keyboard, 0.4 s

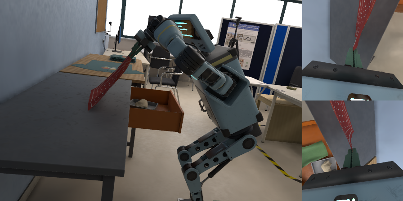R -98 133 1650, -61 79 -4, -79 -61 -3, 2. L -82 136 1262, -61 80 -2, 80 61 3, 2. Base. Camera 618, 4 27 96, 99 -13 0

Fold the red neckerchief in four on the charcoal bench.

R> d9 r86 l4 x1 L> d8 r86 l4 x1
